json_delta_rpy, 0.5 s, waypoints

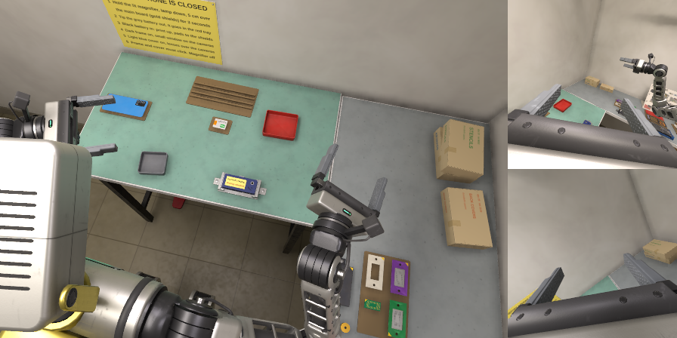R 418 -439 451, 98 -16 -7, -17 -92 -35, 110. L 377 77 430, 47 -88 -7, -88 -47 0, 110. Base. Camera 113 -318 1038, 38 11 -92, 29 -96 1

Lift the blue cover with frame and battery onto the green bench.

{"left": {"position": {"x": -0.1, "y": -0.3, "z": 0.1}}, "base": {"forward": 53.8, "left": -6.9, "turn_left": -14.5}}
